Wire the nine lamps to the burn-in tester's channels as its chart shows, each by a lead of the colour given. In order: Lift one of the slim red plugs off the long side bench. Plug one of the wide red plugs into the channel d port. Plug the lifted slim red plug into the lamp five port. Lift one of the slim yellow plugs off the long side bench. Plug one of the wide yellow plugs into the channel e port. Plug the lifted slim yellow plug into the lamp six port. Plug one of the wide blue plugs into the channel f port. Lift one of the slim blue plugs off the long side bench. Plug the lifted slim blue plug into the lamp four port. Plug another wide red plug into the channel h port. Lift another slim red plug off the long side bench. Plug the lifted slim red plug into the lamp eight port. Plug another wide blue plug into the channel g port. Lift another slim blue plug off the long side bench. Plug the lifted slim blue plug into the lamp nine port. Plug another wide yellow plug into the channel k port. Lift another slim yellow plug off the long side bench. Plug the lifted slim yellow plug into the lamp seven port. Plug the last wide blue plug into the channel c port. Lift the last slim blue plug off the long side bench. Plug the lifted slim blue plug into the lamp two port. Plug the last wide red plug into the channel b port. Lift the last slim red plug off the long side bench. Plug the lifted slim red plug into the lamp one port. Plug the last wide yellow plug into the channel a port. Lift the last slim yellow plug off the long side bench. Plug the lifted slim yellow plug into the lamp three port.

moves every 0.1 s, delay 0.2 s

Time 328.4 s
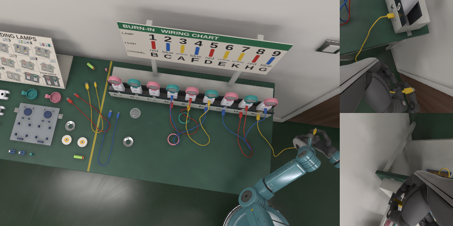C576 R672807301454461579461589522002t518534606i518557608m507544567e723808188 L667806293583533545546413480009t517470607i518436608m506457574e592799223

L506502504500502501500
L510503507500503501500
L512505508500503501500
L511504507
L509504505
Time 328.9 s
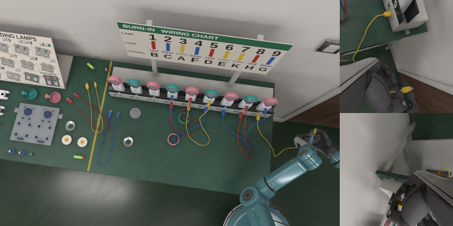C576 R672807301454461579461589522002t518534606i518557608m507544567e723808188 L670807295584534542546414479009t517470607i518436608m506457574e594798225

L507503503
L505502502
hold
hold
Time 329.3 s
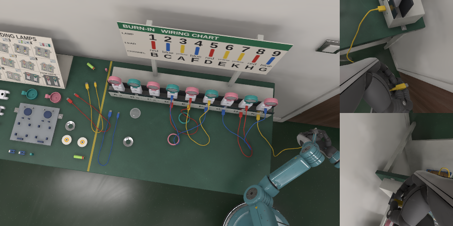C576 R672807301454461579461589522002t518534606i518557608m507544567e723808188 L674809297584535541546414478009t517470607i518436608m506457574e597797225

hold
L502501500
L503502500t500497500i500503500
L503501499t500495500i500506500
